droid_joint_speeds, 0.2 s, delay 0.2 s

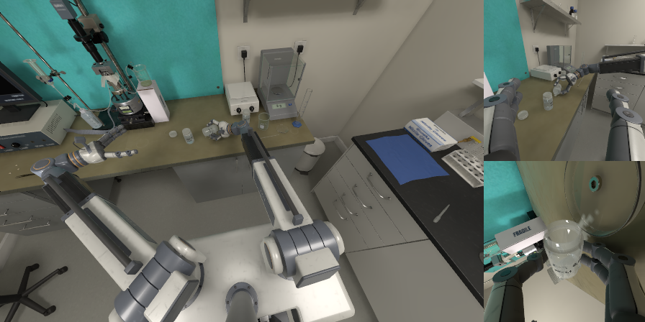R joints -2 75 183 69 -50 110, 762 31 954, 52 74 -42, -49 -14 -86, 43, tips 0 -31 145, 12 30 146, -12 30 146. L joints 46 88 140 85 -109 -7, 552 353 1167, 45 -89 -7, -89 -45 -4, 126, tips 0 75 145, 12 -74 147, -12 -74 147. Torso joints 700. Camera 31 -13 1659, 55 -11 -83, -20 -98 0

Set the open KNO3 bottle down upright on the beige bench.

[-0.11, 0.12, 0.017, -0.26, 0.22, -0.91, 0.77, 0.000, 0.000, 0.000, 0.000, 0.000, 0.000, 0.000, 0.000, 0.000, 0.00, 0.00, 0.000, 0.00, 0.00, 0.00, 0.00, 0.000, 0.000, 0.000, 0.000, 0.000, 0.000, 0.000, 0.000, 0.000, 0.000]
